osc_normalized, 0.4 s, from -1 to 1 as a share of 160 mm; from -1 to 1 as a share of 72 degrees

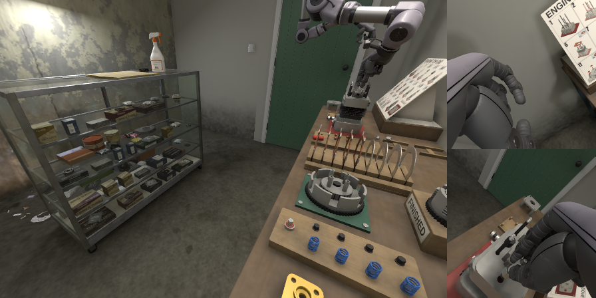R 437 -361 1031, -5 7 -100, -26 96 8, 1, tips 15 38 124, 21 55 126, 5 53 125, -12 43 56, -28 40 51. L 430 316 1197, 0 0 -100, -100 0 0, 10, tips 16 -29 108, 22 -64 110, 5 -44 74, -11 -40 66, -27 -38 59. Base. Camera 360 -1369 1143, -45 76 -46, 86 51 1

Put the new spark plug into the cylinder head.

[0.002, 0.002, -0.024, 0.000, -0.003, 0.000, 1.00, 0.000, 0.000, 0.000, 0.000, 0.000, 0.000, 0.000, 0.000, 0.000, 0.000, 0.000, 0.000, 0.000, 0.000, 0.000, 0.000, 0.000, 0.000, 0.000, 0.000, 0.000, 0.79, 0.000, 0.000, 0.000, 0.000, 0.000, 0.000, 0.000, 0.000, 0.000, 0.000, 0.000, 0.000, 0.000, 0.000, 0.000, 0.000, 0.000, 0.000]
